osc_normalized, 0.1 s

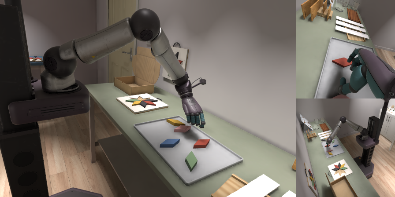R 579 -277 77, 25 -11 -96, -37 -93 1, 32, tips 16 14 108, 16 79 109, 6 43 74, -10 40 66, -22 39 60. Base. Camera -48 -748 465, 54 76 -35, 83 -55 8

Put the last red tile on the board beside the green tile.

[-0.011, -0.058, -0.057, 0.001, 0.001, -0.034, 0.33, 0.000, 0.000, 0.000, 0.000, 0.000, 0.000, 0.000, 0.000, 0.000, 0.000, 0.000, 0.000, 0.000, 0.000, 0.000, 0.000, 0.000, 0.000]
